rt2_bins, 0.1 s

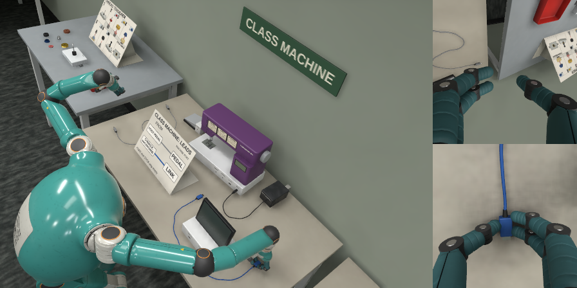R 659 -366 16, 0 0 -100, -29 96 0, 12, tips 0 -14 143, 12 16 146, -12 16 145. L 271 590 314, 37 63 -69, -32 78 54, 31, tips 0 25 145, 12 -24 146, -12 -24 146. Base. Camera 65 -898 1418, 34 62 -70, 92 -36 13

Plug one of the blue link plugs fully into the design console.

0 127 128 130 128 128 128 255 128 128 128 128 128 128 128 128 128 128 128 128 128 128 128 191 128 128 128 128 128 128 128 128 128 128 128 128
